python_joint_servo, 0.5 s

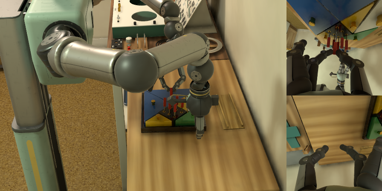R joints 114 53 -117 117 -72 12 64, 471 -254 154, 1 9 -100, 3 100 9, 30, tips 0 -25 145, 23 102 130, 0 23 146, -23 103 129. L joints 71 56 -86 121 -44 14 -29, 408 35 132, -11 -76 -64, 99 -9 -6, 4, tips 0 12 145, 23 -78 145, 0 -10 147, -23 -79 144. Torso joints 772. Camera 306 -1386 1036, 0 84 -55, 100 -3 -4
right.servo_j([1.997, 0.929, -2.039, 2.048, -1.260, 0.203, 1.121])
right.gripper.move(0.030)
right.move_thumb(0.000, -0.025, 0.145)
right.move_index(0.023, 0.102, 0.130)
right.move_middle(0.000, 0.023, 0.146)
right.move_ring(-0.023, 0.103, 0.129)
left.servo_j([1.246, 0.979, -1.504, 2.120, -0.771, 0.253, -0.515])
left.gripper.move(0.004)
left.move_thumb(0.000, 0.012, 0.145)
left.move_index(0.023, -0.078, 0.145)
left.move_middle(0.000, -0.010, 0.147)
left.move_ring(-0.023, -0.079, 0.144)
torso.move(0.772)

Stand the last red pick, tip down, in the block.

right.move_index(0.023, 0.102, 0.129)
right.move_middle(0.000, 0.024, 0.146)
left.servo_j([1.207, 0.961, -1.525, 2.070, -0.753, 0.251, -0.567])
left.gripper.move(0.000)
left.move_thumb(0.000, 0.003, 0.140)
left.move_middle(0.000, 0.007, 0.138)
